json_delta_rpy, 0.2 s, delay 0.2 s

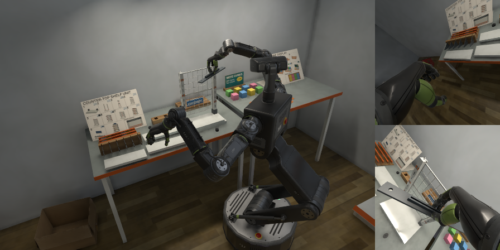R 495 -189 1166, 8 -1 -100, 99 -7 8, 7, tips 14 34 124, 24 56 126, 6 58 125, -10 42 56, -22 41 51. L 378 504 1049, 9 2 -100, -96 -27 -9, 56, tips 15 -11 124, 21 -82 125, 4 -83 125, -13 -82 122, -27 -85 109. Base. Camera -404 1220 1798, 54 -65 -53, -80 -60 -7

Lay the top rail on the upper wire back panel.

{"right": {"position": {"x": 41.1, "y": -1.7, "z": 14.9}, "rotation": {"roll": -0.3, "pitch": -0.1, "yaw": -7.7}, "grip": 0.00}}
